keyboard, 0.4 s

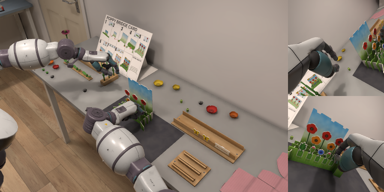R -75 862 874, 36 87 34, 74 -49 46, 0, tips 28 75 141, 31 89 155, 9 55 93. L -212 770 1121, 37 92 7, -91 38 -16, 0, tips 24 -60 149, 30 -96 155, 8 -54 93. Base. Camera 922, -3 64 77, 100 4 0

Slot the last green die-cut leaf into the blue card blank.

R> f1 thumb -3 -12 7 index 0 6 1
